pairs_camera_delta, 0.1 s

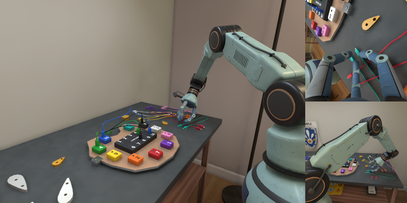R 161 94 954, -41 85 -32, 41 49 77, 22, tips 0 -19 147, 16 10 146, -16 9 147. Base. Camera 1143, 3 -96 -27

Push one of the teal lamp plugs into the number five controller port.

position x=-9 y=+14 z=-7 rotation rx=+0.2 ry=+0.9 rz=+0.2 grip=+1 thumb thumb_x=+0 thumb_y=+0 thumb_z=+0 index index_x=+1 index_y=-1 index_z=+0 middle middle_x=+0 middle_y=+1 middle_z=+0 | base forward=+0 left=+0 turn_left=+0.0
